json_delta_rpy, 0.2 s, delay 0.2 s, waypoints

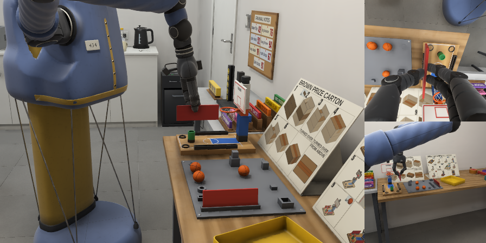R 675 -107 181, 13 16 -98, -62 78 4, 0, tips 0 -12 176, 15 11 177, -15 11 178. Base. Camera 1294 -1224 534, -49 82 -31, 86 52 2

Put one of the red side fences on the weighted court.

{"arm": {"position": {"x": -48.9, "y": 74.5, "z": -8.2}, "rotation": {"roll": -3.5, "pitch": -0.7, "yaw": -0.7}, "thumb": {"thumb_x": 0.0, "thumb_y": 20.1, "thumb_z": -10.4}, "index": {"index_x": 0.0, "index_y": -15.2, "index_z": -7.2}, "middle": {"middle_x": 0.0, "middle_y": -16.2, "middle_z": -7.2}}, "base": {"forward": 0.6, "left": -0.4, "turn_left": 0.0}}
